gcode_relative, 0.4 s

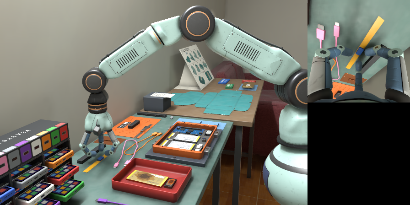R 554 224 24, 1 0 -100, 100 -2 1, 32, tips 0 -24 133, 21 12 133, -20 12 133. Base. Camera 43 994 445, 37 -89 -26, -93 -37 -3

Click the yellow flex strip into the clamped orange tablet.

G91 G1 X1.4 Y1.2 Z-17.8 A0.0 B0.0 C0.8 S32.0
